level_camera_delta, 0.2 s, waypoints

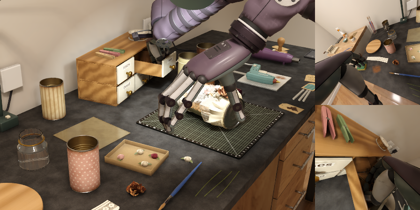R 8 511 1364, 12 99 7, -28 -3 96, 0, tips 16 30 121, 17 48 122, 7 35 77, -9 32 68, -22 32 61. L 91 343 678, 0 100 0, 98 0 18, 114, tips 15 24 137, 21 -109 141, 4 -109 141, -13 -110 136, -28 -111 118. Camera 583, 1 42 91, 100 -2 0

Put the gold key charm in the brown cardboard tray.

R500480500t500503500i501495499m500500494r500501494l500501495 L500500500
